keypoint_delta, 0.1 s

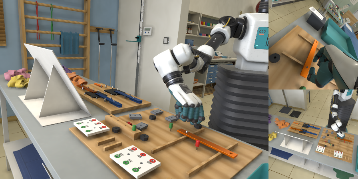R 196 257 607, 2 100 -2, 63 -3 -77, 7, tips 17 31 106, 18 63 108, 6 44 74, -10 40 66, -21 39 60. Base. Camera 315, 2 24 97, 100 -7 0

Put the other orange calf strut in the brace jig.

R500502500500500500501500500t500500499i500500500m500500500r500500500l500500500 B500500500
